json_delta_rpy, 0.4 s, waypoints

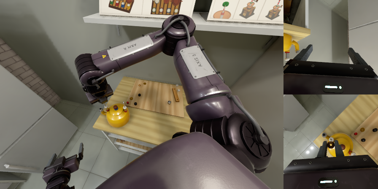R 523 -58 225, 44 0 -90, 1 -100 0, 22. L 427 203 85, 88 -9 -47, 16 98 9, 110. Base. Head -35 48. Camera 118 -45 648, 55 -38 -74, -57 -82 0

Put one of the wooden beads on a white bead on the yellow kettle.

{"right": {"position": {"x": 15.2, "y": -0.7, "z": -3.5}, "grip": 0.00}, "left": {"position": {"x": -0.1, "y": 0.0, "z": 0.0}}, "base": {"forward": -0.1, "left": -0.1, "turn_left": 0.0}, "head": {"pan": 0.1, "tilt": 0.0}}
